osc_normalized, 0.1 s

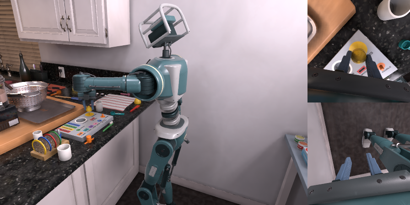R 3 -334 478, -8 26 -96, -21 94 28, 40. L 531 103 991, 0 -3 -100, -85 -52 1, 38. Base. Camera -352 1055 1529, 36 -86 -37, -92 -40 2

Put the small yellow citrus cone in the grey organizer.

[0.000, 0.000, 0.000, 0.000, 0.000, 0.000, 0.27, 0.000, 0.003, -0.013, 0.000, 0.000, 0.000, 0.41, 0.000, 0.000, 0.000]
